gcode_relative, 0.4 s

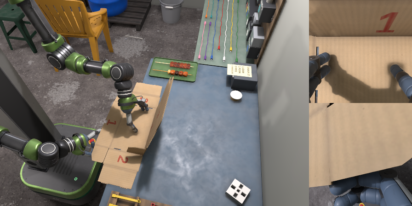R 410 -114 717, 51 26 -82, -11 -93 -36, 64, tips 0 -102 127, 12 -21 98, -12 -22 97. L 569 37 801, 37 -1 -93, -11 -99 -4, 100, tips 0 59 146, 12 -58 147, -12 -58 147. Base. Camera 797 -524 1684, -16 59 -79, 97 22 -4

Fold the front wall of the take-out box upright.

T1 G91 G1 X18.7 Y-4.4 Z59.9 A-6.4 B2.0 C0.1 S63.6
T2 G91 G1 X0.0 Y0.0 Z0.0 A0.0 B0.0 C0.0 S111.0
